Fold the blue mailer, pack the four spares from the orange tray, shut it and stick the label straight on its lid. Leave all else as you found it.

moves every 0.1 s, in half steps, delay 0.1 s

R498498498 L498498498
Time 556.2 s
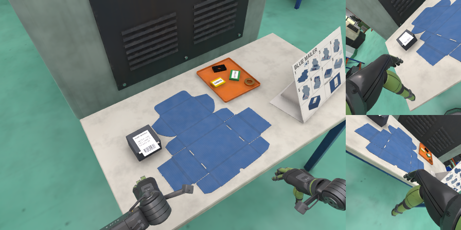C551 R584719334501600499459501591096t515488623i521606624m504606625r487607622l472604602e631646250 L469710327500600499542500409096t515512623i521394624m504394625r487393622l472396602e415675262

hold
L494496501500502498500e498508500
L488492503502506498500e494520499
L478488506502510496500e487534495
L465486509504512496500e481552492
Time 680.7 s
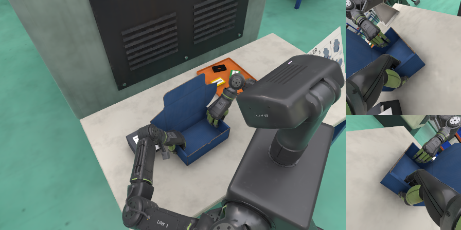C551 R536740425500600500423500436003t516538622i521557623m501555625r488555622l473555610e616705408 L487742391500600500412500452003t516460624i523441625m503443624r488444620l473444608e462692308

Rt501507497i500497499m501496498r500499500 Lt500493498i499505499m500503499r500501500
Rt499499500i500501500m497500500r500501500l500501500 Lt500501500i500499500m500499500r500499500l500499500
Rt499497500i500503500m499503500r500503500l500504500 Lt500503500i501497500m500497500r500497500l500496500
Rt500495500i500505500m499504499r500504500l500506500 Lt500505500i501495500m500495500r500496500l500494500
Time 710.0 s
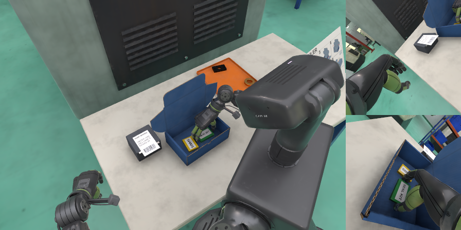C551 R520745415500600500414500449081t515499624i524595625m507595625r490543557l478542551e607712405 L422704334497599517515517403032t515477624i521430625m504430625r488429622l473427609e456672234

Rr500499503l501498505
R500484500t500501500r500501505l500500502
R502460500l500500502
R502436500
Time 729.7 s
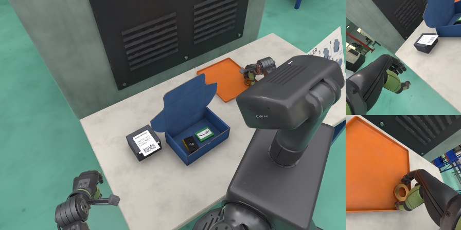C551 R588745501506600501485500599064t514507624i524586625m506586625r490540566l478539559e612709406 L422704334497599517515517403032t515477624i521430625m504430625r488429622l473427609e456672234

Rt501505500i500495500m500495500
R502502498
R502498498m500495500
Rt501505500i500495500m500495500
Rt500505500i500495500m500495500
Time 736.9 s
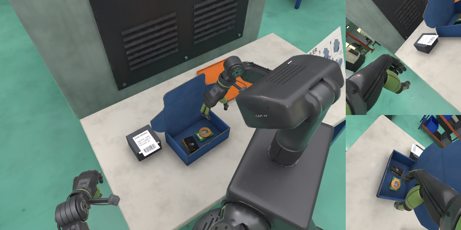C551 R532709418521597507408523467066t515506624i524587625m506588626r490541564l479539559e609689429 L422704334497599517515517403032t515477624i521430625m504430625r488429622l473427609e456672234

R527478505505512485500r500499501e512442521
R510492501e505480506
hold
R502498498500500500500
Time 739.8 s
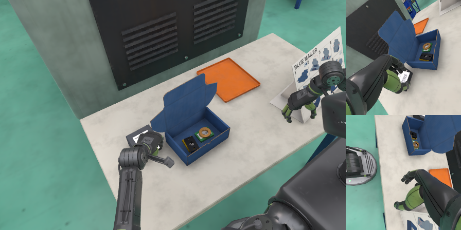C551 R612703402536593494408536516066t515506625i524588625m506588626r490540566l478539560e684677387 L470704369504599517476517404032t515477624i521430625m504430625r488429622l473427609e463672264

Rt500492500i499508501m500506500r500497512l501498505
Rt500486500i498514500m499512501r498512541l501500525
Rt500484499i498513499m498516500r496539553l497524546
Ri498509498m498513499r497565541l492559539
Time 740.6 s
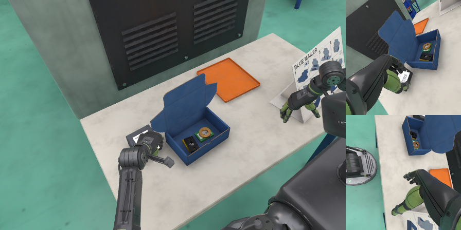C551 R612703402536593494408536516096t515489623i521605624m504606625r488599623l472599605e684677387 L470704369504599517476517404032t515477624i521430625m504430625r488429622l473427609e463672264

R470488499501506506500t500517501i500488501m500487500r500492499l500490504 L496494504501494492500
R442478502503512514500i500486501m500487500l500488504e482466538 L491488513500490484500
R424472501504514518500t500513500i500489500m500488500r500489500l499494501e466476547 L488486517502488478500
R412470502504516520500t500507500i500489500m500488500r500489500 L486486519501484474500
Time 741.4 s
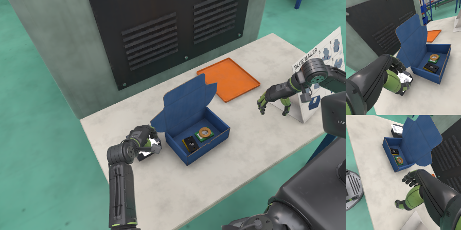C551 R581694404513599493407515535060t515513624i521588626m504588625r488585622l473585610e665680403 L467700376530593520499522402036t515479624i521428625m504428625r488428622l473425609e463675269

R402466501504518522500i500496500m500495500l499502499 L486484519501482472500
R402466501504518522500t500504500i500499500m500499500l499502498 L486482519503482472500
R402466501504518524500t500499500i500498500m500499500l499504498 L486484521503482472500
R402466501504518524500t500499500l500501498 L488486521501484470500
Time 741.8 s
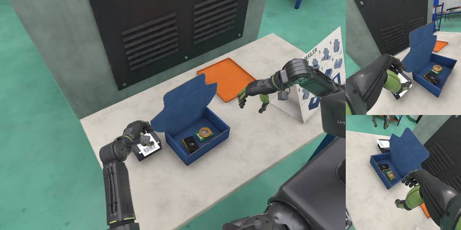C551 R559687405497600495412499547054t515514624i521583626m504583625r488583622l473583611e643685410 L464697381546585527516521404036t515479624i521428625m504428625r488428622l473425609e463676273

R400466504504518524500 L488484521501484470500
R400466504504518524500 L486484521501482472500
R402468501506520524500 L488484521501482472500
R402466501506520524500 L488484521501482472500
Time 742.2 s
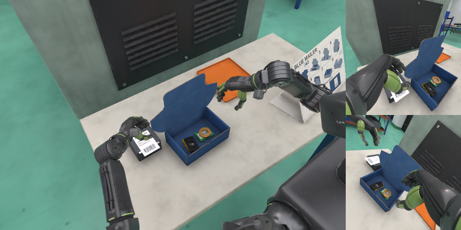C551 R536680406480598500420484558055t515512624i521582625m504582625r488583622l473584609e623686411 L461694387560573534533516407036t515479624i521428625m504428625r488428622l473425609e464678277

R402466501504518524500 L490486521501482472500
R402468503504518524500 L490486521501484472500
R402470505504518524500 L490486521501484472500
R402470509504518522500e428482481 L492484523501482470500
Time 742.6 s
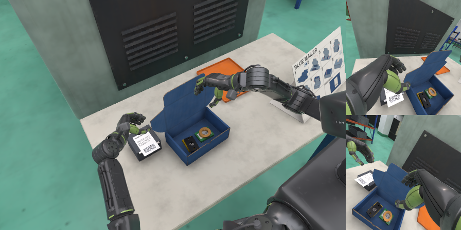C551 R516674406467594506431471567055t515512624i521582625m504582625r488582622l473584609e605685408 L459691391568560541545510411036t515479624i521428625m504428625r488428622l473425609e464679280

R408476523504516518500e445466493 L499490526501482472500
R418486550501508510500e462462500 L515500535502486476500
R440498564496502504500 L528508536500490482500
R474502543 L520504522501494492500
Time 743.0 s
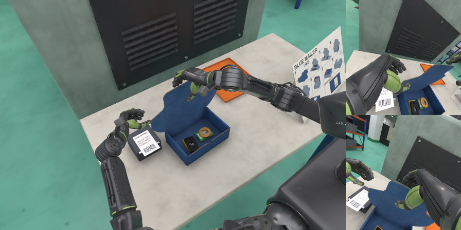C551 R494669414457590511442463573055t515512624i521582625m504582625r488582622l473584609e592678406 L459689398574544551557499418036t515479624i521428625m504428625r488428622l473425609e465681283

R499500514
hold
L502496496500500500500
hold
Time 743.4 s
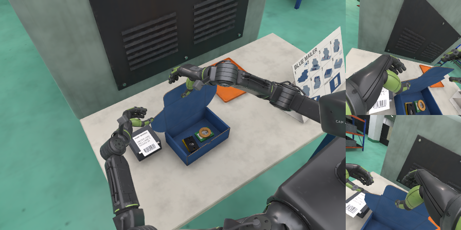C551 R492669417456589510442463573055t515512624i521582625m504582625r488582622l473584609e591677406 L461690400574542553559498419036t515479624i521428625m504428625r488428622l473425609e466682284

hold
R504500504
R504500504
hold
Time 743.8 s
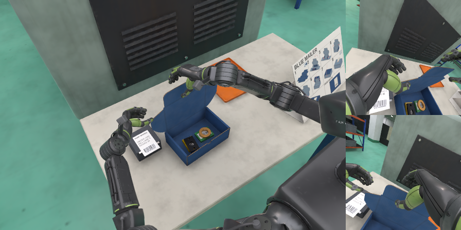C551 R492670417456589510442463573055t515512624i521582625m504582625r488582622l473584609e591677406 L461690400574542552559498419036t515479624i521428625m504428625r488428622l473425609e466682285

hold
R504504500500500498500 L521508510t500498500i500503500m500502500r500502500l500503501
R504508500 L539518524t500495500i500505500m500504500r500505500l500506500e506506516
R504512500 L549522531i500505500m500504500
R504510500 L547520530t500496500i500506500m500504500r500505500l500505500
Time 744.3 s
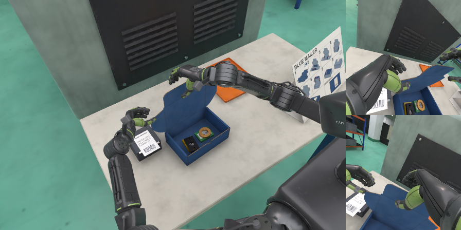C551 R492671417457590510442464573055t515512624i521582625m504582625r488582622l473584609e591678406 L463691402574542552559498419034t515478624i521429626m504429625r488428622l473427609e467683286

R504510500498500500500 L547522530t500497500i500506500m500504500r500505500l500504500
R504510500 L543522528t500497500i500506500m500504500r500505500l500504500
R502510500 L539518524t500497500i500506500m500504500r500505500l500505500
R502510498500500498500 L532514519t500496500i500506500m500504500r500505500
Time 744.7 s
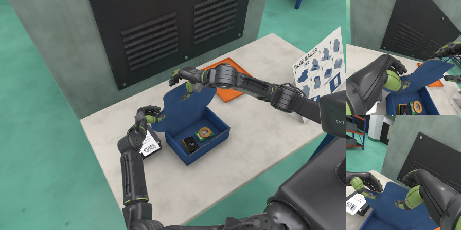C551 R492674418457590509442465574055t515512624i521582625m504582625r488582622l473584609e592679406 L473697409574542552559498419022t515473624i521437626m504435625r488436622l473434609e469686290

R502510498 L519506510t500496500i500506499m500504500r500505500l500504500
R504510500 Lt500496500i500506499m500504500r500505500l500504500
R504510500498500500500 Lt500496500i500505500m500504500r500505500l500504500
R504510500 Lt500496500m500504500r500505500l500504500
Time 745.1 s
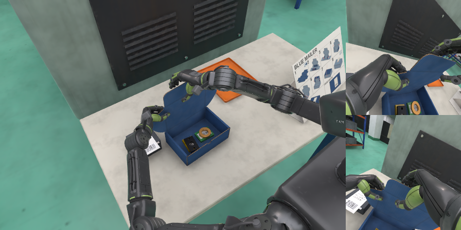C551 R492677418458590509442466574055t515512624i521582625m504582625r488582622l473584609e592680405 L477699412574542552559498419011t515468624i521445625m504440625r488442622l473439609e470687292

R502510500 Lt500496500i500504500m500504500r500505500l500504500
R504510500500498498500 Lt500496500m500504500r500504500l500504500
R504506500 Lt500496500m500504500l500504500
R504500500500500500500 Lt500501500i500501500m500505500
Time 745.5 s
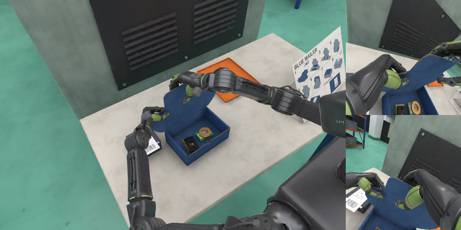C551 R492679417459591508441467573055t515512624i521582625m504582625r488582622l473584609e593682405 L477699412574542552559498419003t515464624i521448626m504445625r488448622l473444609e470687292

Lt500493498i500504499m500501500r500502499l500505500
Lt502480492i499512495m500503498r500503498
Lt504467484i498518491m500506495r501505498
Lt505465482i498519490r501505498
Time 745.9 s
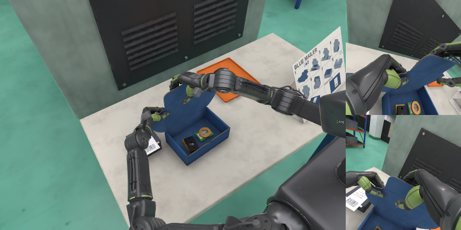C551 R492680417459591508441467573055t515512624i521582625m504582625r488582622l473584609e593682405 L477699412574542552559498419000t515463624i521449626m504448625r487449622l473449609e470687292

R502496498 Li497520490m500507496l501502499
R502496496
hold
Lt504467483
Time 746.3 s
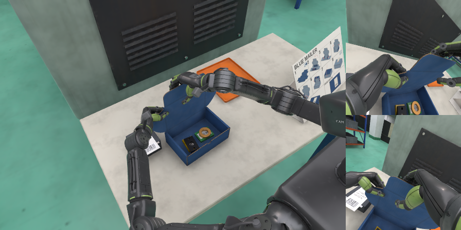C551 R492680417459591508441467574055t515512624i521582625m504582625r488582622l473584609e593682405 L477699412574542552559498419000t515461624i522449626m503448624r488449622l473450609e470687292

R504496500
hold
R513496487498500498500
R529498465496498496500
R539506450
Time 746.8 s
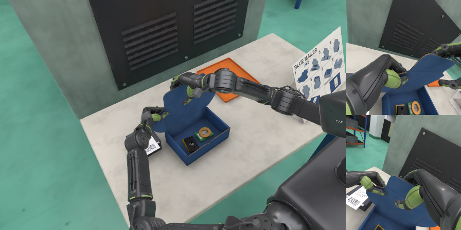C551 R493679415460591507440468574055t515512624i521582625m504582625r488582622l473584609e593682405 L477699412574542552558498419000t515461624i522450625m503449624r488449622l473450609e470687292

R539522448502502504500e526530498
R534542453511504509500i500496500m500498500 Lm501505497
R527560463517506514500 Lt505465482i497517492m501505498r501506497
R516566476520508518500i500494500m500495500
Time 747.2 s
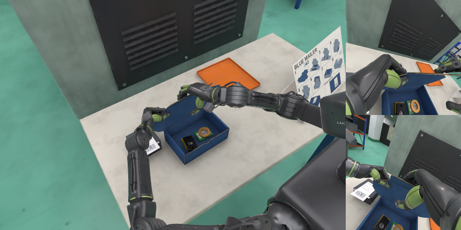C551 R500684405455588513444461573058t515512624i521585625m504585625r488584622l473584609e598688404 L478699411574542552558498419000t514463624i522452625m504449624r488448622l472449609e470687292

R507568487520508520500i500495500r499497500
R500564498520508520500m500494500
R496562502520508520500i500501500r499496500
R493558507520510520500e525538469 Li497518490
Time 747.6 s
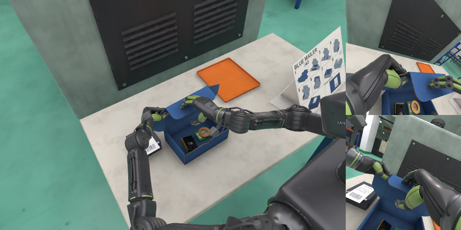C551 R501695404443577530456441567054t515512624i521580625m504583626r488585622l473584609e606700398 L478699412574542552558498419000t515462624i522451625m504448624r488448622l472449609e470687292

R489558513520510522500i500502500m499496499r499495500e517534470
R489546513516506517500m499500500e510526475
Rm500502500r499494500
R515504492496500500500m500503500r500496500
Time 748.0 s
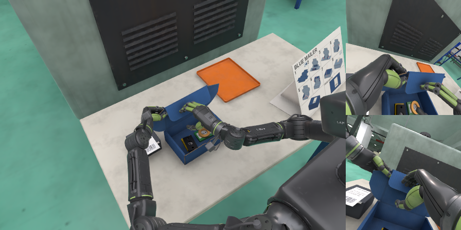C551 R498704406435563543468427560053t515512624i521581625m504579625r487582621l473584609e610707392 L477699412574542552558498419000t515461624i522450625m504448624r488448622l473449609e470687292

R548496473485498495500
R574484479479496494500m500501500
R587474506474496497500r499500500e571484529
R593470527470496499500e584470538
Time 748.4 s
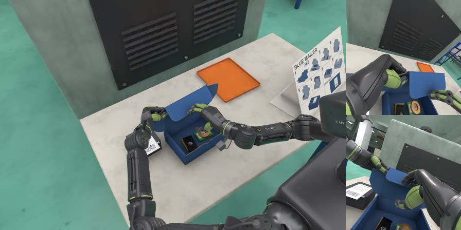C551 R509702402436569535465434567055t515512624i521582625m504582625r487579621l473584609e616709392 L477699412574542552558498419000t515461624i522450625m504448624r488448622l473450609e470687292

R594468537468496501500r500503500e592464537
R591472546468496503500r501503500e602456532 Lt506467483i497521490
R586478554468494505500e609444528
R574486563469490507500e610436520
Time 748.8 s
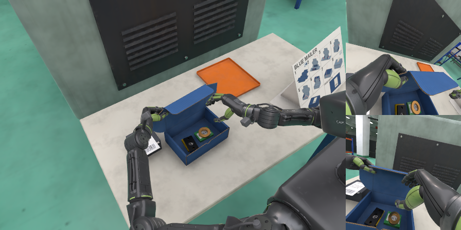C551 R526697409435574518464449578055t515512624i521582625m504582625r487581621l473584609e636701400 L477699412574542553559498419000t515461624i522450625m504448624r488449622l473450609e470687292

R563494572469488511500e604432512
R556498579469488513500
R552500581471486513500
R546500582471488513500
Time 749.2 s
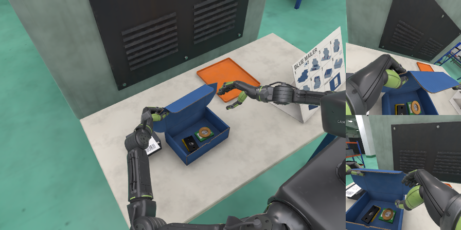C551 R540696425429570493459467585055t515512624i521582625m504582625r488582621l473584609e658687403 L477699412574542552559498419000t515461624i521450626m504448624r488449622l473450609e470687292

R538500581469492513500
R519498576469500511500e506448520
R495498573469510509500
R476500563468516505500
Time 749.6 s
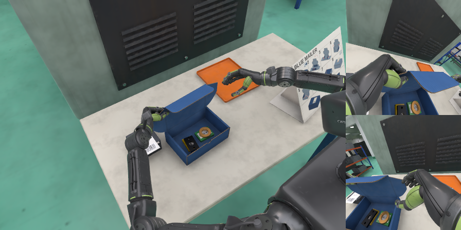C551 R546696440424561477458481589055t515512624i521582625m504582625r488582621l473584609e666673405 L478699412574542552559498419000t515461624i521450626m504448624r488449622l473450609e470687292

R465502556470518503500
R472498543476514502500
R488498517
hold
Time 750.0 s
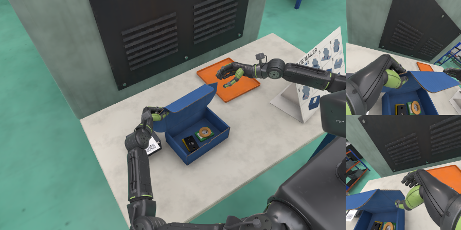C551 R540696453420553473469501595055t515512624i521582625m504582625r488582621l473584609e656675409 L477699412574542552558498419000t515461624i521450626m504449624r488449621l473450609e470687292

R502498496
R502498498500502500500
R500498498
hold
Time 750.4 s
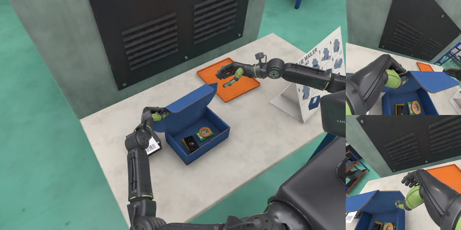C551 R540696453419553474470501595055t515512624i521582625m504582625r488582621l473584609e656676410 L478699412574542552558498419000t515461624i521450626m504449624r488449621l473450609e470687292

hold
hold
hold
R500498496
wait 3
R498500496t500512500i500488500m500488500r500488500l500487500 Lt502482493i499511495m500503498r500503499l500501500
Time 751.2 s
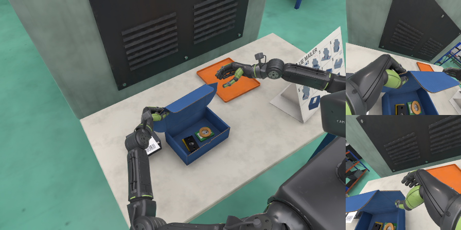C551 R540696453419553474470501595055t515512624i521582625m504582625r488582621l473584609e655676410 L478699412574542552559498419000t515461624i521450626m504449624r488449621l473450609e470687292

R493502495 L497498494500498502500t501500500i500501500m500501500r500501500l501500500
R491504495t500501500i500499500m500499500r500494500l500495500 L480502478497486506500t500502500i500498500m500498500r500498500l500498500
R493504495502500500500t501510498i500496499m500499499r500497500l500498500 L460508460491474511500t500504500i500494501m500496500r500496500l499494501
R491504493t500503500i500497500m500497500 L449510447489468513500t499509499i500487500m500489500r500488500l499488500
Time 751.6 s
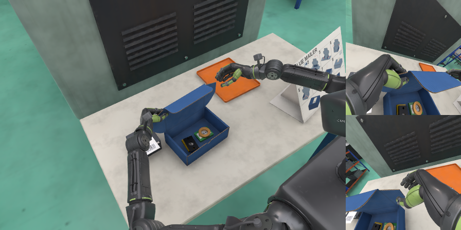C551 R539697453419553474470501595039t515519624i521574625m504574625r488572621l473574609e654677410 L475700410569545556564499423001t516465624i521449626m504448624r488448622l473449609e469686290

R491502491t500503500i500495500m500495500 L451508448491470511500t499513500i501480499m500487501r500484500l499484500
R495502494t500499500i500500501m500501500r500499500 L471506469495482507500t499508500i500485498m500489501r500488500l500489500
R500500498t501514497i500493499m500497499 L491500489t500503500i500493499l500492500
Rt500499500i500499500m500500501 Lt500499500l501496500e498494500
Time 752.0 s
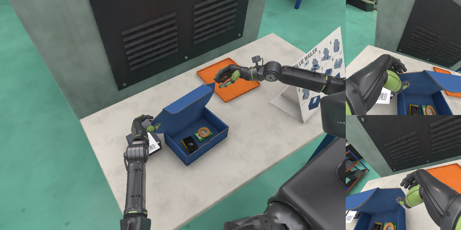C551 R537698452419553474470500595031t515524624i521570626m504571625r488570621l473572609e653678410 L466702402555553565576500435028t515475624i522432625m504434625r487433622l472434609e466682279

Rt500507499i500495499m500496500 L504498500500500500500
Rt499493502i500503501m500500501 Li500501500
hold
Rm500501500
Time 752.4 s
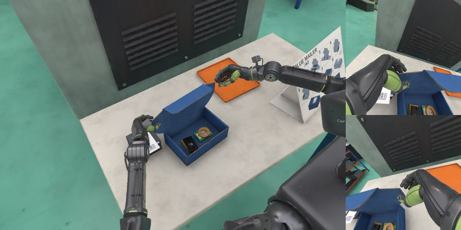C551 R537698452419553474470500595025t515528624i521567625m504569625r488570621l473572609e653678410 L466702402555553565576500435027t515474624i521432625m504433625r487432622l473430609e465682278

Rt500498500
R494500497t500506500i500493500m500494500r500495500l500495500 L500498496500496500500t500495500i500504500m500505500r500505500l500505500
R480508496500498500500t500506500m500495500 L497498494500492500500
R467512493500496500500i500493499m500495500r500495500l500495500 L497498490500488500500i500504500m500505500r500505500l500505500
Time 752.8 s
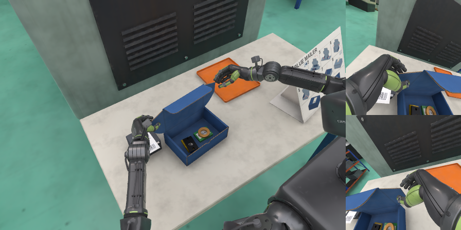C551 R537699452419553474470500595027t515525624i521568626m504568625r488569621l473571609e653678410 L466702402554553565577500436025t515473624i521433625m504434625r487433622l473431609e465682278

R463512491500496500500t500505500i500498500m500494500r500495500l500495500 L497498490500486500500t500496500i500504500m500505500r500506500l500505500
R471508493500496500500t500505500r500495500l500495500 L497498492500488500500i500504500m500505500r500505500l499505500
Rt500505500m500495500r500495500l500495500 Lt500496500i500504500m500505500r500506500l500505500
R501498494500506500500t500505500m500494500r500495500l500495500 L506498495500494500500t500496500i500505500m500506500r500506500l500506500
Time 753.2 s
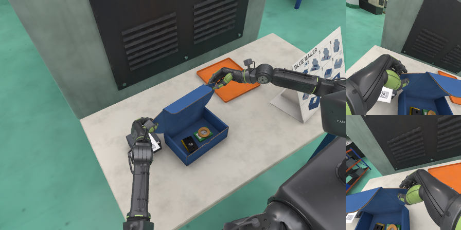C551 R529702451420553471466501594012t515534625i521562626m504560626r488561622l473564609e647680411 L464702401548553570583500444012t515467624i521439625m504441626r487441622l472439609e467685277

R507500487500518500500t500505500m500494500r500495500l500495500 L513498491500484500500t500496500i500505500m500506500r500506500l500506500
R508498481500524500500t500505500m500494500r500495500l500495500 L517498488500476500500t500496500i500505500m500506500r500500499l500506500
R508498479500528500500t500502499i500497499m500499499r500499500l500494500e500536482 L517498488500472500500t500501500i500505500e522538502
R506498479500528500500t501507497i500494498m500499498r500498499 L515498491500472500500i500505500m500501499e523536508
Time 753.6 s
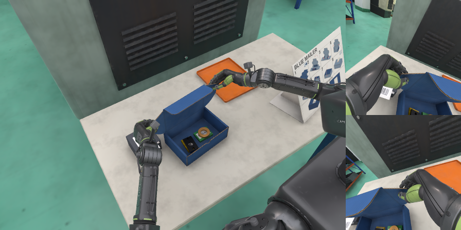C551 R530702449418554480477501597006t515537625i521562626m504555626r488558622l472558609e647684409 L466702399540553574588500453004t515465625i521444625m504447626r487444623l472445610e469689276

R504500480500528502500t502512495i500492497m500497497r500496498 L517498490500472500500t501495499i499501499m500503498r500502499l500504500e525538512
R505498485500522502500t502514495i500493498 L513498491502476500500t502488497i499502498m501504498r501502499e521530512
Rm501495498 Lt502483495i499504497m501505498e511516507
R502498496500504500500 Lt502485495m501506497r501503499
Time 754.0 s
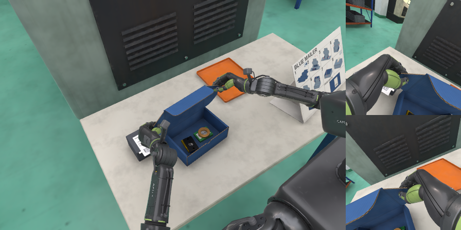C551 R532702447415553497497500600001t514539624i521554623m503556625r487559622l472554609e646692405 L468702398524553582596500472001t515464624i521449624m504447626r487442622l473450610e474696277

Lm500507496
hold
R500498498
Ri500498499 L502498498
R500498496498502500500 L504498498500496498500
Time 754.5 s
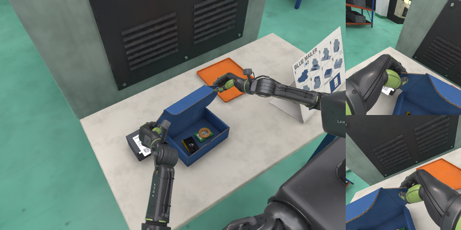C551 R532702447415553498497500600000t515539624i521553624m504555625r487559622l472554609e646692404 L468702398524553582596500472000t515463624i520449624m503447626r488441622l473451610e474697277

R500498484498514500500r501494498 L514500495498484498500
R501498472500530500500 L525500492498472500500
R501500466500536500500t503511496 L531500491500464500500
R497498466498538500500i499497499 L533500493502462498500
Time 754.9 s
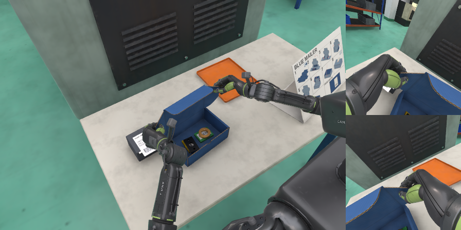C551 R532702444416553507508500600000t515540623i521554623m504556625r487559622l472554609e643696402 L470702397515554583598500482000t515462624i520449624m503446626r488442622l473451610e477700280

R493498467498538500500t502510497e440536480 L536500497500462498500
R491500465500538500500e434532480 L536500501500462498500
R487500465500538500500 L539500504500464500500i500506498m501508497
R480500462498536500500i500495498m500495498 L543502510500464500500e551518569
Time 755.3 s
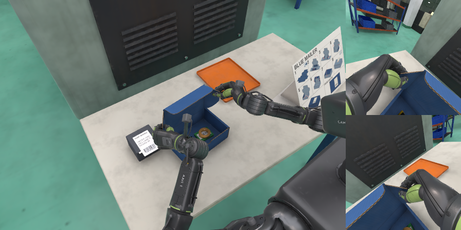C551 R531702438422553532538499593000t516541624i520555624m504555625r488556621l472554609e632704398 L476702395489553584599500513000t515461624i520448624m503447625r488444621l473451610e487709290

R472500458500530502500 L548502519500470500500e551510571
R470504457502524502500 L550506521502476500500e550510561
R491518453507514505500 L548518497506486503500m501504498e538518516
R517532448511504509500t499509497i500493498m500498500r500501501 L543534470513496509500e521526468
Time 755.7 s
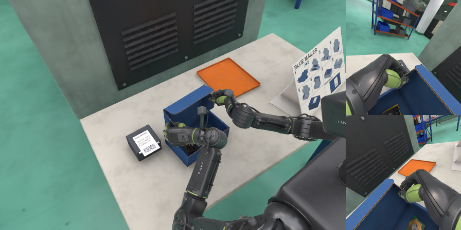C551 R527702431430552549556499583000t517541624i521557624m504554625r488554620l472554609e616709392 L485702398471552581594500533000t517462624i521447625m504450625r488445621l473451610e497712304

R529546447513498511500 L540548458515500511500e515528442
R530554453515496513500 L536554460515502511500t498488496i499507498e512526439
R529560465515494511500 L525560463513506513500e504518433
R528562477513492509500t498508497m500496498r500499500 L517560466511510511500t498489496i499509496e496512434
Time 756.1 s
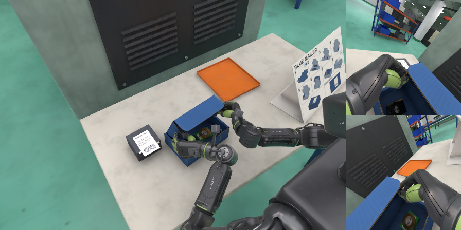C551 R534711421426540554557495582000t517541624i521558625m504555626r488555621l472554609e624714386 L492711390466539586594505535000t517461624i521446625m505448625r488445621l473451610e501717294

R517542488509494505500i499490496 L508540479507508505500i500511495
R504518496502496502500 L503518494502504502500
hold
Li499508497
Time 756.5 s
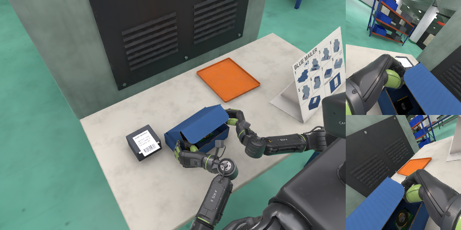C551 R537717419423534554555492583000t516541624i521556624m504554625r488554621l472554609e633716383 L493718386468534588595507531000t516462624i522447625m505449625r488445621l473451610e501719285

Rt499506498i500494498m500498499r500499500
Rt500502499i500498499m500499499 L502500498
R501502494t500499500i500501500m500501500r500501500l500501500 L502498496t498489496i499509496m500504499
R523500472502490498500t500497500i500503500m500503500r500504500l500504500
R552496453502480496500t500495500i500505500m500505500r500507500l500506500e575482505 L502498498500500500500
R576486473504478496500t499488500i500511500m500513500r500509500l500511500e604460520
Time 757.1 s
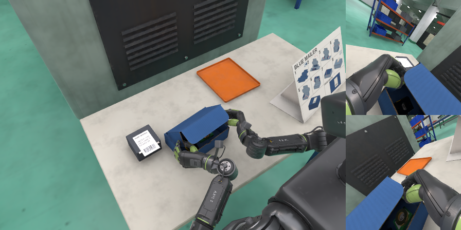C551 R538717417422535551552492585003t516539624i521559625m504555625r488554621l472555609e636716382 L493718385468534588595507531000t516462624i522447625m505449626r488445621l473451610e500719285

R589480508504480498500i500512500r500509500l500508500e617436531
R592476535502484498500i500505501m500507500r500508500l500508500e622416533
R584474540502486498500i500499501l500505500e609406528
R553482525l500504500
